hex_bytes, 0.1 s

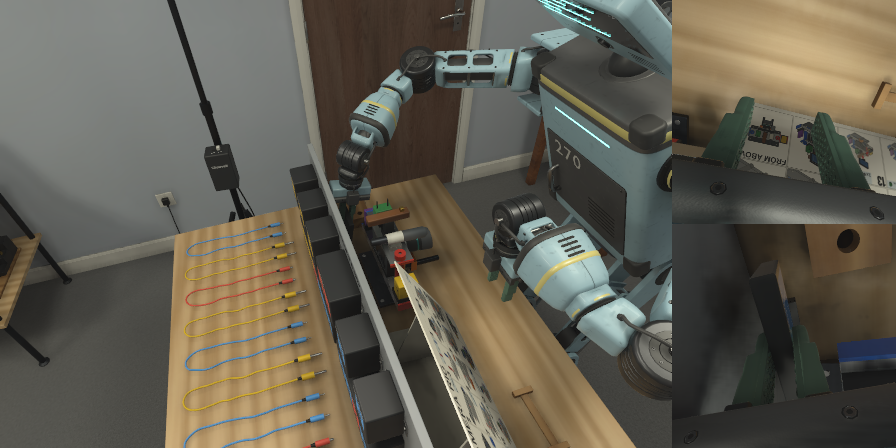R -49 847 944, -17 98 -4, 95 17 24, 15. L 287 767 595, 0 100 0, 25 0 -97, 49. Base. Camera 937, -6 68 73, 100 9 0

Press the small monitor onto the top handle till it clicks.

8007E670C7EE801800FFF8008008008008008008EB800800800
